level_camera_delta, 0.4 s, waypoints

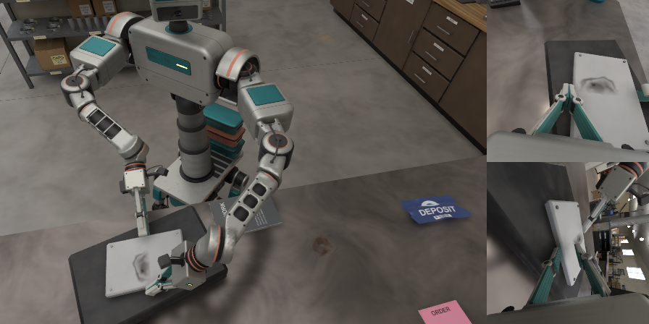R -276 855 504, 22 44 -87, 11 -90 -43, 34. L -219 867 332, -69 71 -13, -17 2 98, 0. Camera 947, 2 73 68, 100 -3 0

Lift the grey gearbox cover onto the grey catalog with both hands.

R503489486499500500499 L494490516502502500501
